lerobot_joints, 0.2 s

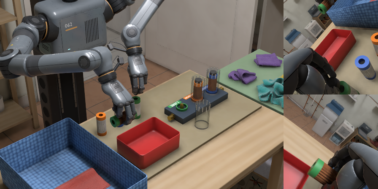R joints 71 63 -49 78 -112 73 -151, 684 -214 1049, 0 0 -100, 100 0 0, 29, tips 16 23 123, 26 69 124, 6 69 124, -13 42 57. L joints 120 60 -118 136 55 -46 96, 484 4 980, 0 -1 -100, -94 35 0, 19, tips 17 -29 123, 25 -64 125, 6 -64 124, -14 -43 56. Torso joints 611. Base. Camera 1737 -1019 1990, -64 54 -54, 65 76 -1
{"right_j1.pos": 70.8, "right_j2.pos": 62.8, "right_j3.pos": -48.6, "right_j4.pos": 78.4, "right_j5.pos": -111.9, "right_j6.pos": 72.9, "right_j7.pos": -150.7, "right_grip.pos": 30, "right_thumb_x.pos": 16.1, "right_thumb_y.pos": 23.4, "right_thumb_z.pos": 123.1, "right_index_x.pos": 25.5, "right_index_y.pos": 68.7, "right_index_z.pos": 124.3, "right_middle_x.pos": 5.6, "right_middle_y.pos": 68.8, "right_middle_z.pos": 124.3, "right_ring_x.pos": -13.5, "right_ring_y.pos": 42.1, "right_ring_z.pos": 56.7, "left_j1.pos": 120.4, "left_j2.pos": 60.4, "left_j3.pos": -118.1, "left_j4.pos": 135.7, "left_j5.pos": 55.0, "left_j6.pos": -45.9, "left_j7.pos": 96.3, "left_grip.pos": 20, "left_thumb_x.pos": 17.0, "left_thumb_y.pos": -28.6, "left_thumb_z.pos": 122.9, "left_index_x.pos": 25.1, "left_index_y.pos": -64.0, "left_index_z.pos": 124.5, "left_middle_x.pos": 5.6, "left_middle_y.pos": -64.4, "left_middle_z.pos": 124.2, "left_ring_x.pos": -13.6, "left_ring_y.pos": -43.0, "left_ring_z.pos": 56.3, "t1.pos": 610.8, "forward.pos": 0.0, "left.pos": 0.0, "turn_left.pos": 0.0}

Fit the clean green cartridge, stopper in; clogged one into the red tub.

{"right_j1.pos": 70.8, "right_j2.pos": 62.9, "right_j3.pos": -48.5, "right_j4.pos": 78.5, "right_j5.pos": -111.8, "right_j6.pos": 72.9, "right_j7.pos": -150.6, "right_grip.pos": 15, "right_thumb_x.pos": 22.3, "right_thumb_y.pos": 66.5, "right_thumb_z.pos": 104.1, "right_index_x.pos": 23.5, "right_index_y.pos": 45.8, "right_index_z.pos": 116.4, "right_middle_x.pos": 5.6, "right_middle_y.pos": 45.9, "right_middle_z.pos": 114.3, "right_ring_x.pos": -13.3, "right_ring_y.pos": 41.4, "right_ring_z.pos": 57.1, "left_j1.pos": 117.7, "left_j2.pos": 59.6, "left_j3.pos": -118.4, "left_j4.pos": 135.4, "left_j5.pos": 50.9, "left_j6.pos": -46.1, "left_j7.pos": 98.5, "left_grip.pos": 4, "left_thumb_x.pos": 23.1, "left_thumb_y.pos": -68.6, "left_thumb_z.pos": 103.0, "left_index_x.pos": 23.1, "left_index_y.pos": -40.2, "left_index_z.pos": 114.4, "left_middle_x.pos": 5.6, "left_middle_y.pos": -43.8, "left_middle_z.pos": 114.0, "left_ring_x.pos": -13.5, "left_ring_y.pos": -43.1, "left_ring_z.pos": 56.3, "t1.pos": 610.8, "forward.pos": 0.0, "left.pos": 0.0, "turn_left.pos": 0.0}
